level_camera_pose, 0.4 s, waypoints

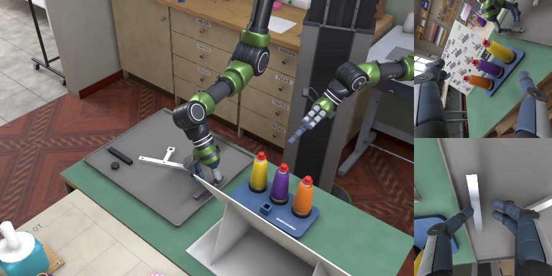R -7 930 924, -4 100 3, -75 -5 66, 32, tips 0 -25 145, 12 24 147, -12 23 146. L 283 789 992, -68 28 -67, -13 86 50, 126, tips 0 75 145, 12 -74 147, -12 -74 147. Base. Camera 1787, 0 63 77, 100 0 0
R498732481496600503425495566032t500500500i500500500m500500500 L571697498432528433487586550126t500500500i500500500m500500500 B500500500

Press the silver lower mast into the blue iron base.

R498728481496600504425495566032
